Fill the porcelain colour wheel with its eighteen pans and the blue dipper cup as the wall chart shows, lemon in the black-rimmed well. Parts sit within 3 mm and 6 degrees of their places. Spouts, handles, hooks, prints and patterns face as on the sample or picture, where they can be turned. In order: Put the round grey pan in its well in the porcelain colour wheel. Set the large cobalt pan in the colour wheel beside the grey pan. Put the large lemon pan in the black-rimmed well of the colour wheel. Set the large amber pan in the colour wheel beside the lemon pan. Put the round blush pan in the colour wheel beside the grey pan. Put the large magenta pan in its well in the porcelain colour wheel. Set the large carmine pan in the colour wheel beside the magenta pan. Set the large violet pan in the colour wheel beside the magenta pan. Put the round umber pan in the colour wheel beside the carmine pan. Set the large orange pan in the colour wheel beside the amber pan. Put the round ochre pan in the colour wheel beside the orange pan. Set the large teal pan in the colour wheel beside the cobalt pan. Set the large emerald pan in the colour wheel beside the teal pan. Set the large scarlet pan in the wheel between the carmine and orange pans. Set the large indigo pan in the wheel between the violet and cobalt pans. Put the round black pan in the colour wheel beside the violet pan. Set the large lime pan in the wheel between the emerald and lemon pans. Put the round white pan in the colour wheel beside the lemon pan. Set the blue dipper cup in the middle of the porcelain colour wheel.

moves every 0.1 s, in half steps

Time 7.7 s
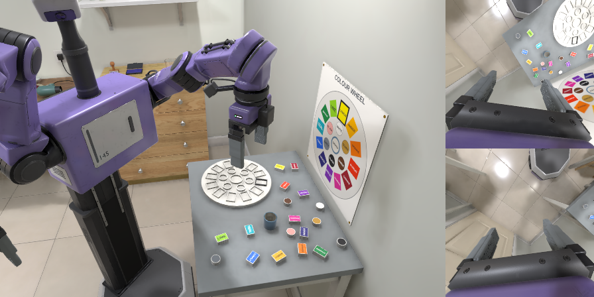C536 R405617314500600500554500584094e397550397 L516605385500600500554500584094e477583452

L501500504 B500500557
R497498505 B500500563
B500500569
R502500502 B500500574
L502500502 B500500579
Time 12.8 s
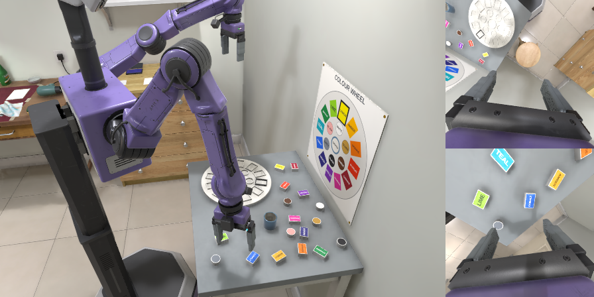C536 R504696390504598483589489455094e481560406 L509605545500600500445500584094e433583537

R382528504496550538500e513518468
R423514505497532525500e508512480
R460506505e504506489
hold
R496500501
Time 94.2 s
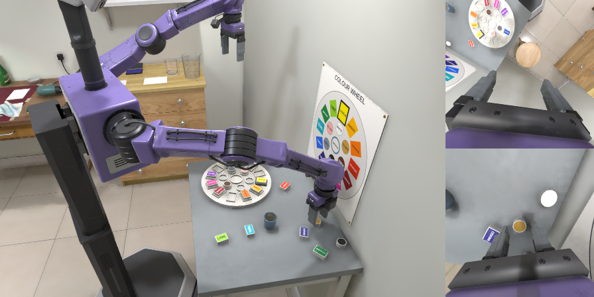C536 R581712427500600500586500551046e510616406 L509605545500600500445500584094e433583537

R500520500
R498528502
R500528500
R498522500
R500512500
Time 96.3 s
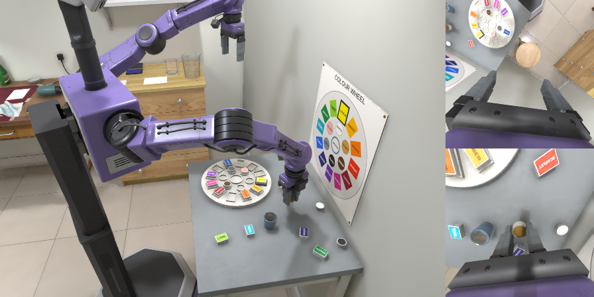C536 R556704443501600500586500551029e506599400 L509605545500600500445500584094e433583537

R379500581
R378500579e494462528
R379500581e494462538
R379500581e496466546
R381502580e497472552
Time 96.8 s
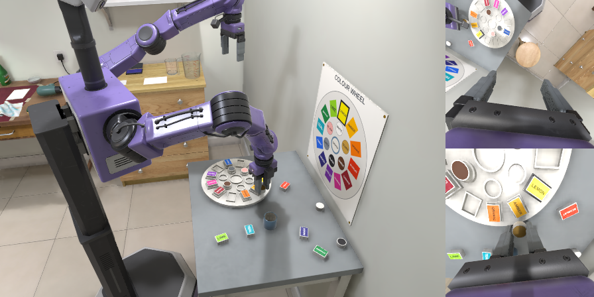C536 R532705460501600499586500551029e505591406 L509605545500600500445500584094e433583536

R384504577e499478558
R400512566e501486557
R427520547e503498549
R455520529e504504534
Re502504518
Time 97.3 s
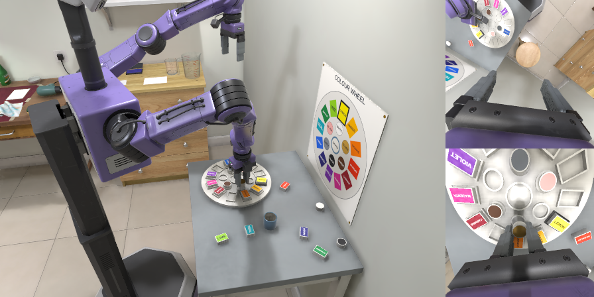C536 R516707471500600499586500551029e505589417 L509605546500600500445500584094e433583536

R493506504
hold
hold
hold
R500506502
R500514502502500500500
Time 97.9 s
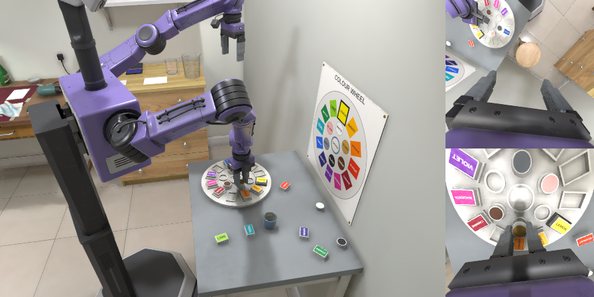C536 R515708471500600500586500551029e505589418 L509605545500600500445500584094e433583536

R500522502
R500526500
R498524500
R498518500500500500511
hold
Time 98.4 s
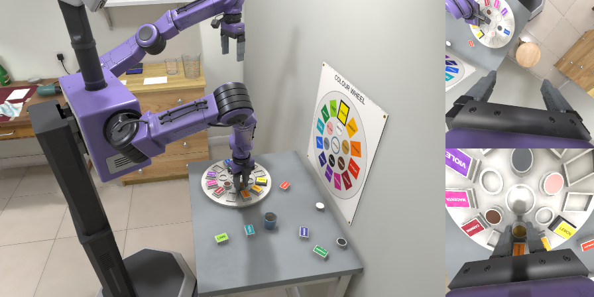C536 R515713471500600500586499551040e506592419 L510605545500600500445500584094e433583536

R500504500
hold
R500498500
R500484498
R500468492
R503462467500506500500
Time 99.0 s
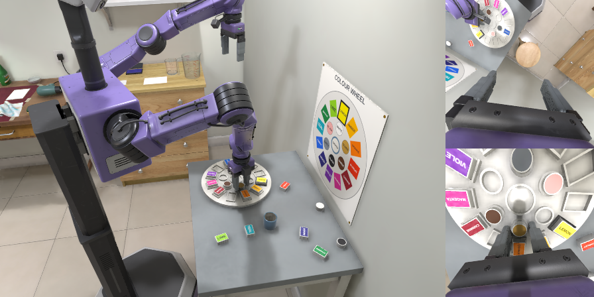C536 R515711471500600500586499551040e506591418 L510605545500600500445500584094e433583536

R505466433500512500505
R509480402500518500500
R510490381500522500500e475480407
R512496372498524500500e471484406
R514498370498524500500e464486405
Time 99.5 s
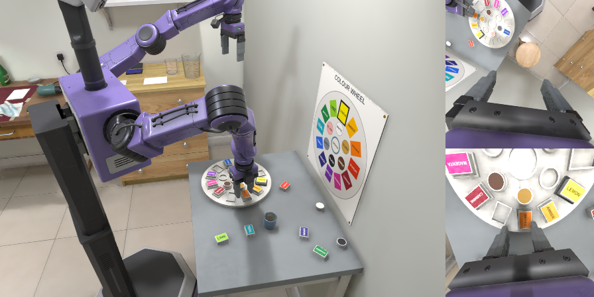C536 R517707453501600501591499541045e502586402 L510605545500600500445500584094e433583536

R511500368498522500500e461490406
R511502368498522500500e457492411
R510510373498522500500e460496423
R511520383498522500500e468502440
R508528408498518500500e481510459
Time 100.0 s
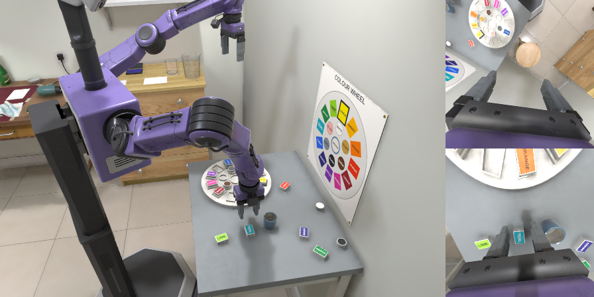C536 R519708427500600501597500526045e494585384 L509605545500600500445500584094e433583537

R506530437498514500500e493514477
R505522466e500510492
hold
hold
hold
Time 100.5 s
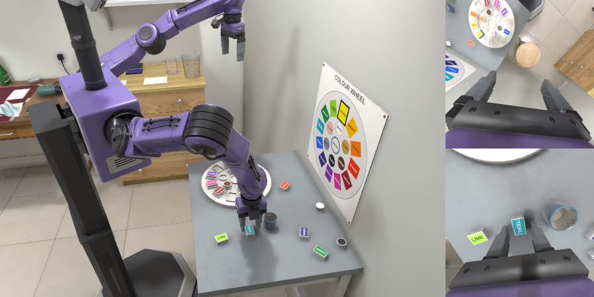C536 R520712419500600500598500520045e493587381 L510605545500600500445500584094e433583537

hold
R500514498
R498526498
R498532498
R500526500
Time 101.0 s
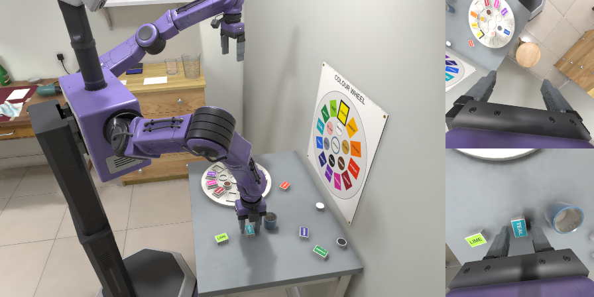C536 R520715419500600500598500520045e494589382 L509605545500600500445500584094e433583537

hold
hold
hold
R500500500500500500479
hold
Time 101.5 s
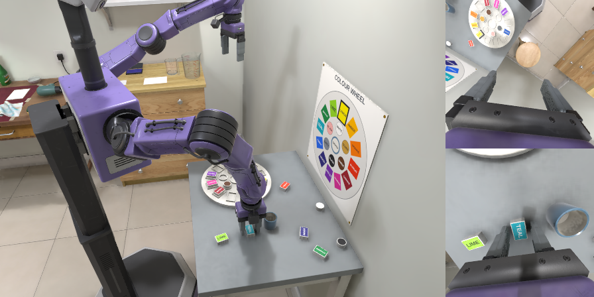C536 R520717419500600500598500520043e495591382 L509605545500600500445500584094e433583537

hold
hold
R498498500
R498482502
R499466504500504500500
R499456513500516500500
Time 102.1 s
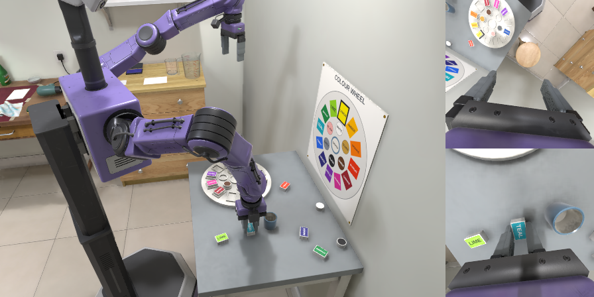C536 R520714419500600500598500519027e494589382 L510605545500600500445500584094e433583537

R499458521500530500500
R498464527500542500500
R499468533500548500500
R500470535500550500500
R500472537500552500500
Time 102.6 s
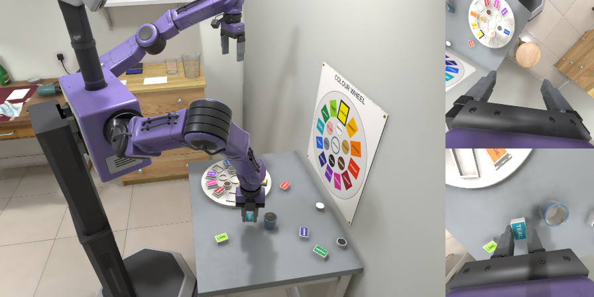C536 R520707425500600500599500489027e492585383 L510605545500600500445500584094e433583537

R497478540500552500500
R496486544502552500500
R496494546502552500500e514498528
R498498548500552500500
R499500549500552500500
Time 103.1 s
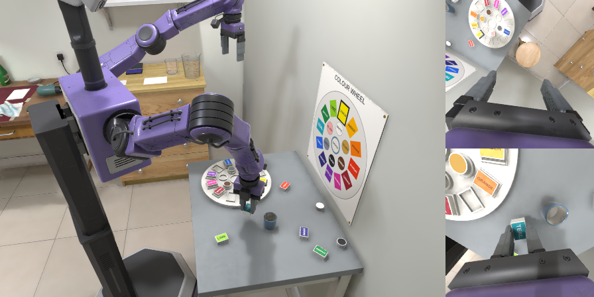C536 R520705434500600500589500454027e494584387 L509605545500600500445500584094e433583536

R497500550500552500500
R497500550502552500500
R496500548502552500500
R498500548502552500500
R499500549500552500500
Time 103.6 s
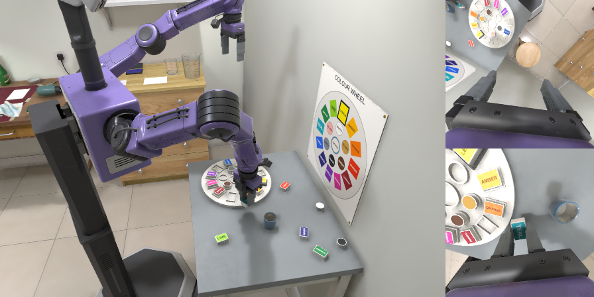C536 R519705443500600500567500425027e498585394 L509605545500600500445500584094e433583536

R499500549500552500500
R497500550500552500500
R497498550500552500500
R497498550500552500500
R496498548500552500500
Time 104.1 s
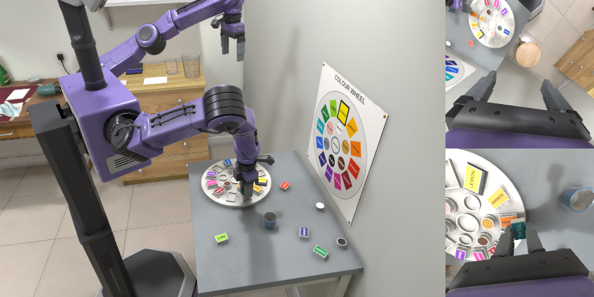C536 R519705454500600500535500406027e501585401 L509605545500600500445500584094e433583536

R496500548502552500500e510500543
R499500549502552500500
R497500550502552500500
R497500550500552500500
R497498550500552500500
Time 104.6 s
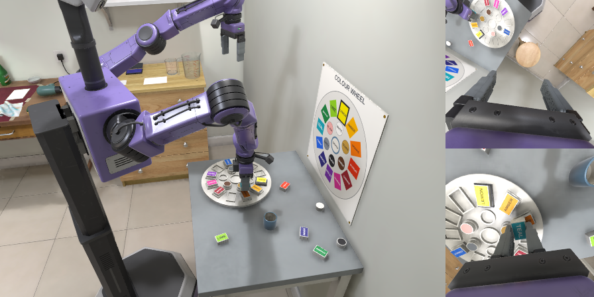C536 R518705463500600500499500400027e503586410 L510605545500600500445500584094e433583537

R496498548500552500500
R498498548500552500500
R497500550502552500500
R499500549502552500500
R497500550502552500500
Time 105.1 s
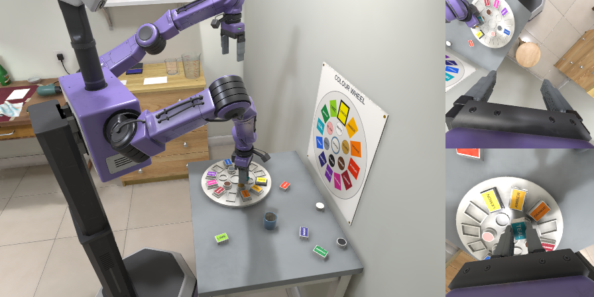C536 R518705472500600500467500406027e504587418 L510605545500600500445500584094e433583537

R497500550500552500500
R497498550500552500500e498502546
R497500550500552500500e498504546
R498498548500550500500e496502544
R498500548500552500500
